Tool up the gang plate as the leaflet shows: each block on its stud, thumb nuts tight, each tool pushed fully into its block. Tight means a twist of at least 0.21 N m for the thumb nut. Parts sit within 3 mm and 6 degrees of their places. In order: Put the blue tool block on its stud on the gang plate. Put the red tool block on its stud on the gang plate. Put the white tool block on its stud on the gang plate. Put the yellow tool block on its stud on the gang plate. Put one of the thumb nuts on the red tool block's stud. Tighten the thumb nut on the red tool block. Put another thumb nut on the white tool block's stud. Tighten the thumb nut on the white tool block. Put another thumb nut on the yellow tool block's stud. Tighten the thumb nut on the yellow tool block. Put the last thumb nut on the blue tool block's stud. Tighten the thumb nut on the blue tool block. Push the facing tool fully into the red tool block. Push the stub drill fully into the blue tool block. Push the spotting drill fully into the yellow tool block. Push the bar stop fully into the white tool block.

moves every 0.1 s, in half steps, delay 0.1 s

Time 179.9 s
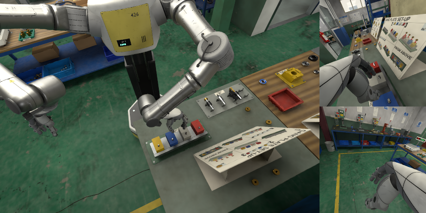C557 R375635315494593463405507532051t513517634i526584635m507584636r489543571e344543366 L510684338513595472410499456042t514478634i525421635m507420635r489456571e543589365

L606492543508486503500t500491499i500505500m500505499r500500498
L607496545508486503500t500501500i500499500m500499500r500500501
L605500546509486505500i500498500m500498500
L606500543509486505500m500497501
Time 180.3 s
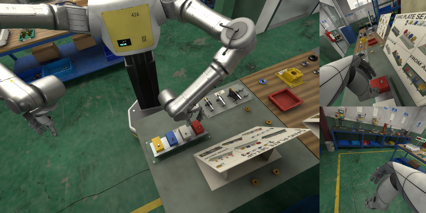C557 R375635315494593463405507532051t513517634i526584635m507584636r489543571e344543366 L533682347513597478415499448031t515472633i525424635m507424635r489456570e563584375

L606500543508486503500
L607498545506486504500
L607498545506486504500
L604500544506486504500
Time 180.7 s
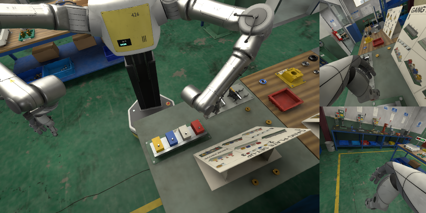C557 R375635315494593463405507532051t513517634i526584635m507584636r489543571e344543366 L555683356511598484421499439040t514477634i525421635m507421635r489456572e579581389

L602506543508486503500e543490558
L602512543507486506500
L601524541507486506500
L599534542506486504500
